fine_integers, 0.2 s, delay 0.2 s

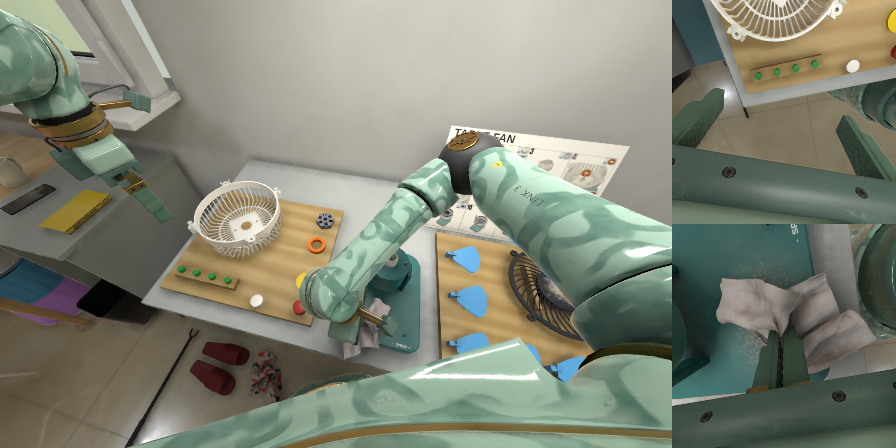R 260 -99 832, -1 -31 -95, -89 44 -13, 2. L 484 250 1079, -1 0 -100, -78 -62 0, 110. Base. Camera 139 -16 1366, 59 -13 -79, -22 -98 0
26018,-9923,83217,15245,-25180,3846,218,48360,24994,107900,28298,-13643,-142,11000,0,0,0

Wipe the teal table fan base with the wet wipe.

26033,-9857,82661,15281,-25198,3828,0,48355,24985,107886,28300,-13644,-146,11000,0,5,0
